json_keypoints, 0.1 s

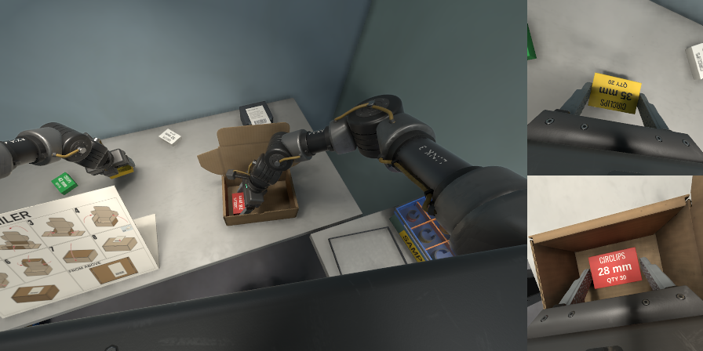R 486 12 22, 0 42 -91, 100 -1 0, 85. L 669 437 63, 41 12 -91, 29 -96 0, 79. Base. Head -9 57. Camera 120 -10 756, 53 -8 -84, -15 -99 0
{"right": {"points": [485.5, -38.9, 130.3, 433.3, 12.8, 21.8, 538.7, 11.2, 21.5]}, "left": {"points": [620.4, 421.9, 171.4, 683.5, 389.6, 62.6, 654.7, 484.2, 62.8]}, "base": [0.0, 0.0, 0.000], "head": [-0.149, 1.001]}

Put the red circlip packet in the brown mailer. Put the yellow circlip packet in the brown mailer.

{"right": {"points": [485.6, -38.8, 131.1, 429.3, 13.0, 22.6, 543.0, 11.3, 22.3]}, "left": {"points": [594.2, 374.4, 216.1, 653.5, 337.4, 107.3, 634.5, 432.0, 107.5]}}
